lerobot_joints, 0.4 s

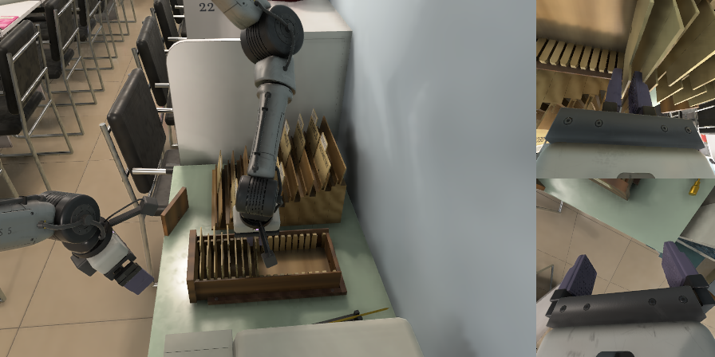R joints 56 17 -126 100 30 -38 30, 275 11 197, 2 39 -92, 100 -5 0, 94. L joints 31 38 -88 77 50 -68 14, 310 291 100, -25 20 -95, -63 -78 0, 14. Torso joints 682. Base. Camera 800 -163 780, -56 56 -61, 70 71 1
{"right_j1.pos": 56.4, "right_j2.pos": 16.7, "right_j3.pos": -125.6, "right_j4.pos": 100.2, "right_j5.pos": 30.3, "right_j6.pos": -38.5, "right_j7.pos": 29.6, "right_grip.pos": 100, "left_j1.pos": 31.0, "left_j2.pos": 37.8, "left_j3.pos": -88.0, "left_j4.pos": 77.1, "left_j5.pos": 50.0, "left_j6.pos": -67.6, "left_j7.pos": 14.3, "left_grip.pos": 15, "t1.pos": 682.5, "forward.pos": 0.0, "left.pos": 0.0, "turn_left.pos": 0.0}

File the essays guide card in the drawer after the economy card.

{"right_j1.pos": 56.4, "right_j2.pos": 16.7, "right_j3.pos": -125.5, "right_j4.pos": 100.1, "right_j5.pos": 30.3, "right_j6.pos": -38.5, "right_j7.pos": 29.6, "right_grip.pos": 100, "left_j1.pos": 32.1, "left_j2.pos": 45.1, "left_j3.pos": -86.8, "left_j4.pos": 89.1, "left_j5.pos": 50.2, "left_j6.pos": -70.7, "left_j7.pos": 16.5, "left_grip.pos": 15, "t1.pos": 682.5, "forward.pos": 0.0, "left.pos": -0.1, "turn_left.pos": 0.0}
